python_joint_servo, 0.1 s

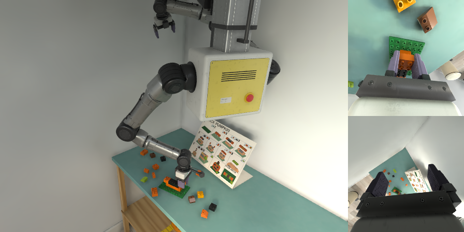R joints 125 -12 -94 55 93 -104 60, 548 118 806, 45 -27 -85, -2 -95 30, 94. L joints 30 33 -126 112 8 -69 -22, 59 152 63, 0 0 -100, -66 75 0, 31. Torso joints 597. Base. Camera -818 513 947, 85 -29 -44, -31 -95 2
right.servo_j([2.186, -0.217, -1.647, 0.966, 1.622, -1.812, 1.040])
right.gripper.move(0.094)
left.servo_j([0.524, 0.570, -2.199, 1.947, 0.143, -1.204, -0.384])
left.gripper.move(0.031)
torso.move(0.597)
base.move(0.000, 0.000, 0.000)

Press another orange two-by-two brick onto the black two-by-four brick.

left.servo_j([0.517, 0.563, -2.196, 1.910, 0.142, -1.177, -0.387])
left.gripper.move(0.000)
